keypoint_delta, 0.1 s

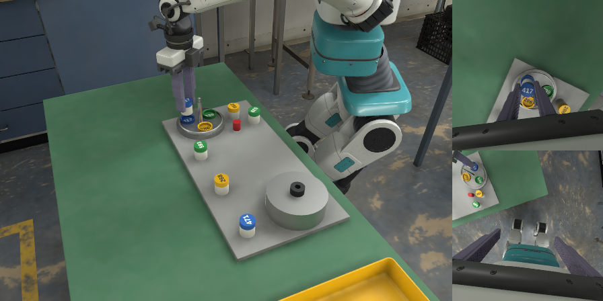R 120 339 1193, 0 100 0, 7 0 100, 128. L -115 585 911, 0 100 0, 53 0 85, 31. Camera 664, -1 63 77, 100 2 0

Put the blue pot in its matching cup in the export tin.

R500500500 L501519500496500496501499503
